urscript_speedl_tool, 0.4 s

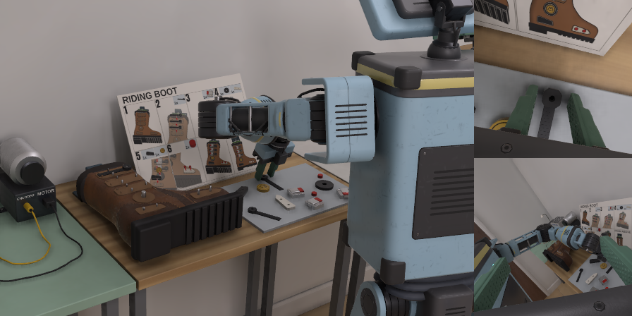R 578 493 1896, -99 7 -14, -11 35 93, 110. L 128 953 1947, -20 94 26, 81 1 59, 37. Base. Camera 978, 2 42 91, 100 -5 0

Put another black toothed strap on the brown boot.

speedl(in_tool([0.000, 0.000, 0.000, 0.00, 0.00, 0.00]), a=5) # right
rq_move(0) # right
speedl(in_tool([0.001, -0.001, 0.001, 0.00, 0.00, 0.00]), a=5) # left
rq_move(221) # left
set_base([0.000, 0.000, 0.000])
